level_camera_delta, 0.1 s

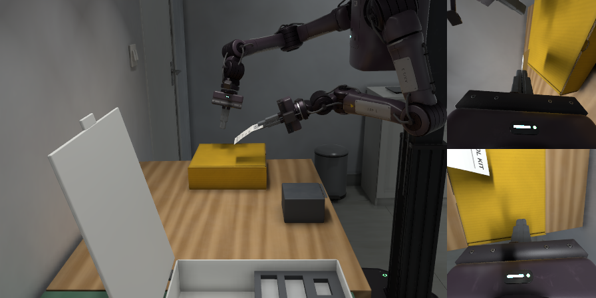R -15 385 1552, -22 95 -24, -98 -21 7, 0. L 117 349 1403, -94 34 6, 34 94 -2, 0. Base. Camera 554, -1 29 96, 100 3 0

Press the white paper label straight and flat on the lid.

R500500500 L482501523500501499501 B500500500
